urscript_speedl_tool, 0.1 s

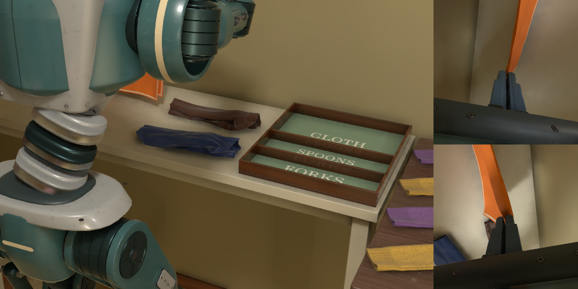R -151 573 1587, 13 96 26, 41 -29 86, 2. L -335 576 1674, 12 96 25, -42 28 -87, 2. Base. Camera 719, 0 46 89, 100 -1 0

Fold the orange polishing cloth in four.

speedl(in_tool([-0.001, 0.008, 0.033, -0.48, -0.02, -0.01]), a=5) # right
rq_move(244) # right
speedl(in_tool([0.009, -0.006, 0.023, 0.50, -0.01, 0.00]), a=5) # left
rq_move(244) # left
set_base([0.000, 0.000, 0.00])
